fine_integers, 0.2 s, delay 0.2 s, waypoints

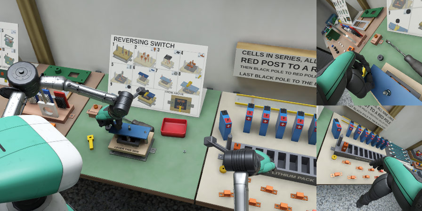R 534 -308 1069, 0 0 -100, 100 0 0, 96, tips 15 -12 123, 21 106 124, 4 106 125, -13 107 122, -28 104 102. L 472 235 949, 0 -1 -100, 4 -100 1, 0, tips 17 -35 106, 20 -55 108, 7 -45 63, -10 -43 56, -22 -42 51. Base. Camera -41 -550 1926, 50 52 -69, 68 -73 -5
53368,-30822,106907,22213,22208,-4,9600,1494,-1202,12307,2112,10564,12424,395,10633,12532,-1255,10668,12163,-2816,10435,10223,47250,23523,94877,31315,608,9,25,1675,-3480,10632,1965,-5505,10822,674,-4506,6344,-975,-4267,5614,-2198,-4206,5128,0,0,0

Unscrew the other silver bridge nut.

53502,-30840,106905,22220,22217,-9,9600,1492,-1201,12307,2112,10562,12425,393,10631,12533,-1256,10666,12163,-2816,10434,10224,47340,23481,94748,30098,8986,5,45,1863,-4321,10220,2031,-4683,10357,674,-4457,6383,-982,-4280,5584,-2136,-4131,5207,5,13,-5
